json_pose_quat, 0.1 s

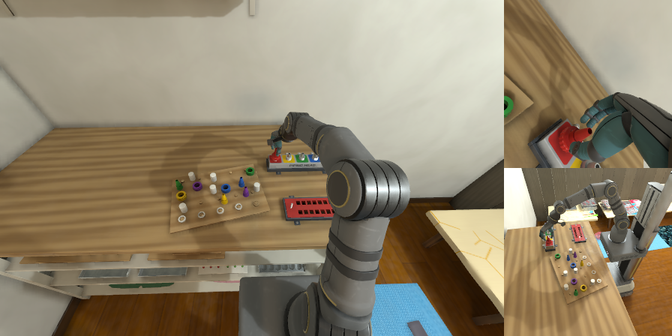R 596 44 94, 0 0 -100, 98 20 0, 30, tips 13 17 104, 20 59 105, 5 61 105. Base. Camera 21 157 583, 70 -2 -72, -3 -100 0
{"arm": {"position": [0.596, 0.044, 0.094], "rotation": [0.000, -0.634, -0.773, -0.003], "gripper": 0.030, "thumb": [0.013, 0.017, 0.104], "index": [0.020, 0.059, 0.105], "middle": [0.005, 0.061, 0.105]}, "base": [0.000, 0.000, 0.000]}

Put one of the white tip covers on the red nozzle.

{"arm": {"position": [0.564, 0.063, 0.125], "rotation": [0.000, -0.624, -0.782, -0.003], "gripper": 0.031, "thumb": [0.012, 0.018, 0.104], "middle": [0.005, 0.062, 0.105]}}
